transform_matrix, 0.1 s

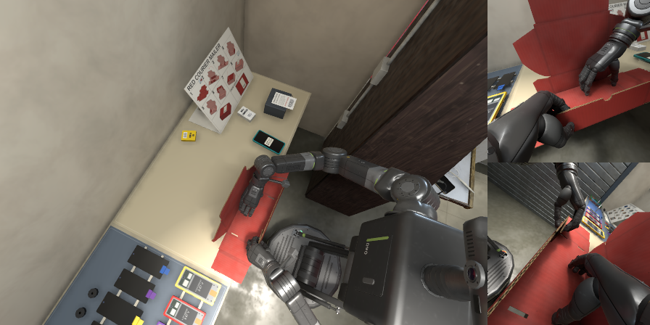R 437 -90 876, -3 3 -100, 6 100 2, 88, tips 14 -5 124, 22 99 125, 4 97 125, -13 99 122, -27 98 106. L 350 47 899, 5 -46 -88, -100 3 -7, 2, tips 14 -43 120, 21 -60 123, 4 -60 122, -12 -65 122, -28 -67 110. Base. Camera 411 135 1873, 14 -36 -92, -91 -40 2
right matrix: -0.998 0.060 -0.026 0.437 0.060 0.998 0.026 -0.090 0.027 0.024 -0.999 0.876; gripper: 0.088; thumb: 0.014 -0.005 0.124; index: 0.022 0.099 0.125; middle: 0.004 0.097 0.125; ring: -0.013 0.099 0.122; little: -0.027 0.098 0.106
left matrix: -0.057 -0.997 0.052 0.350 -0.886 0.027 -0.463 0.047 0.460 -0.073 -0.885 0.899; gripper: 0.002; thumb: 0.014 -0.043 0.120; index: 0.021 -0.060 0.123; middle: 0.004 -0.060 0.122; ring: -0.012 -0.065 0.122; little: -0.028 -0.067 0.110
base: 0.000 0.000 0.000

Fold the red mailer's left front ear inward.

right matrix: -0.997 0.065 -0.051 0.433 0.065 0.998 0.001 -0.094 0.051 -0.002 -0.999 0.860; gripper: 0.074; thumb: 0.018 0.000 0.126; middle: 0.004 0.093 0.127; ring: -0.013 0.099 0.121; little: -0.028 0.099 0.105
left matrix: -0.059 -0.998 0.035 0.349 -0.882 0.036 -0.470 0.043 0.468 -0.058 -0.882 0.901; gripper: 0.000; thumb: 0.019 -0.063 0.111; index: 0.020 -0.043 0.117; middle: 0.004 -0.057 0.122; ring: -0.012 -0.060 0.122; little: -0.028 -0.062 0.110
